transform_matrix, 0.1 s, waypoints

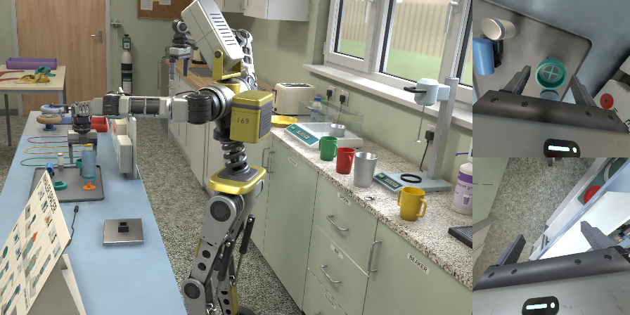R 364 -239 1250, 0 0 -100, 0 100 0, 110. L 591 145 927, 0 1 -100, -73 -68 0, 78. Base. Camera -654 1704 1595, 33 -89 -31, -93 -37 6
right matrix: -1.000 0.001 0.001 0.364 0.001 1.000 0.000 -0.239 -0.001 0.000 -1.000 1.250; gripper: 0.110
left matrix: 0.679 -0.734 -0.003 0.591 -0.734 -0.679 0.007 0.145 -0.007 -0.003 -1.000 0.927; gripper: 0.078
base: 0.000 0.000 0.000

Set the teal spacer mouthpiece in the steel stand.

left matrix: 0.679 -0.734 0.001 0.591 -0.734 -0.679 -0.007 0.145 0.006 0.004 -1.000 0.920
